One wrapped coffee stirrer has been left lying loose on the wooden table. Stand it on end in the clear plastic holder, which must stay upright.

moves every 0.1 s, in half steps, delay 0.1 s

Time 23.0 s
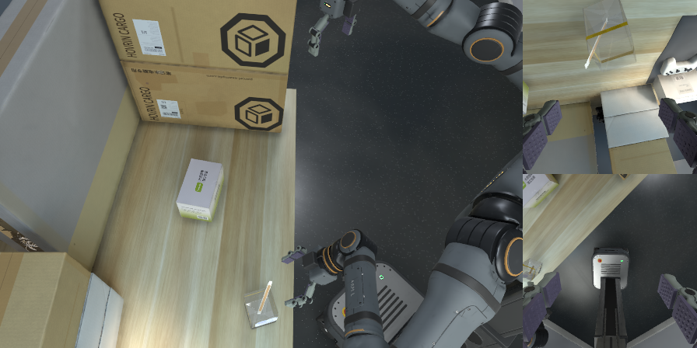C558 R547653440500600500574500567106e618618408 L524742320435575486503484401106e555669252

hold
hold
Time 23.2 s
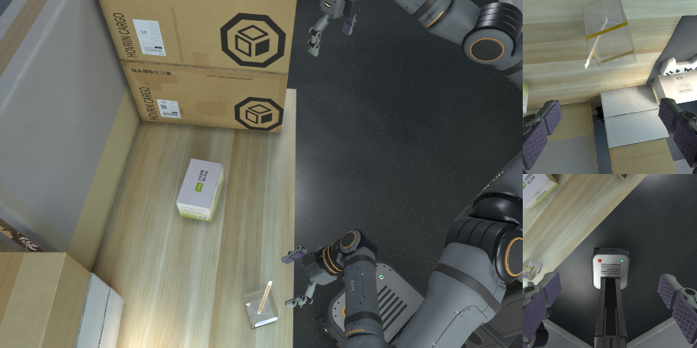C558 R547653440500600500574500567106e618618408 L524742320435575486503484401106e555669252

done
